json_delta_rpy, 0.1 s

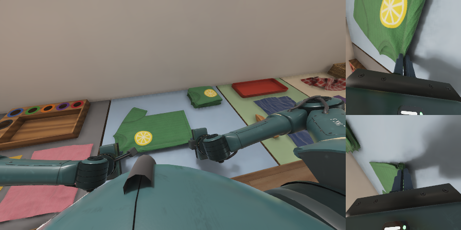R 349 -165 29, 58 1 -82, -82 1 -58, 4. L 351 162 26, 57 1 -82, -82 0 -57, 4. Base. Head -12 48. Camera 106 -16 506, 65 -14 -74, -21 -98 0

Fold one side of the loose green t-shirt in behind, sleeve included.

{"right": {"position": {"x": -0.9, "y": -0.8, "z": -1.0}, "rotation": {"roll": -0.2, "pitch": -0.2, "yaw": 0.0}, "grip": 0.00}, "left": {"position": {"x": -1.0, "y": 0.4, "z": -0.9}, "rotation": {"roll": -0.1, "pitch": -0.2, "yaw": 0.0}, "grip": 0.03}}
